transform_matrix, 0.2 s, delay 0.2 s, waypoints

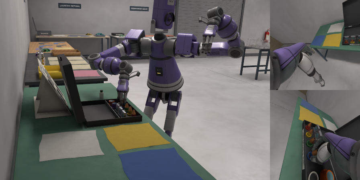R 469 -71 44, 0 0 -100, 97 25 0, 17, tips 15 30 124, 24 61 125, 6 61 125, -10 43 56. L 351 364 383, 0 0 -100, -100 0 0, 96, tips 15 12 123, 21 -106 124, 4 -106 125, -13 -107 122. Base. Camera 1854 599 556, -88 -38 -27, -41 91 3
right matrix: -0.245 0.969 0.000 0.469 0.969 0.245 0.001 -0.071 0.001 0.000 -1.000 0.044; gripper: 0.017; thumb: 0.015 0.030 0.124; index: 0.024 0.061 0.125; middle: 0.006 0.061 0.125; ring: -0.010 0.043 0.056
left matrix: -0.001 -1.000 -0.001 0.351 -1.000 0.001 0.001 0.364 -0.001 0.001 -1.000 0.383; gripper: 0.096; thumb: 0.015 0.012 0.123; index: 0.021 -0.106 0.124; middle: 0.004 -0.106 0.125; ring: -0.013 -0.107 0.122
base: 0.000 0.000 0.000

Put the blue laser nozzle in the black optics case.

right matrix: -0.256 0.967 -0.002 0.469 0.967 0.256 0.000 -0.071 0.000 -0.002 -1.000 0.040; gripper: 0.002; thumb: 0.017 0.044 0.120; index: 0.022 0.053 0.123; middle: 0.006 0.055 0.123; ring: -0.010 0.042 0.056
left matrix: 0.000 -1.000 0.000 0.351 -1.000 0.000 0.000 0.364 0.000 0.000 -1.000 0.384
base: 0.000 0.000 0.001
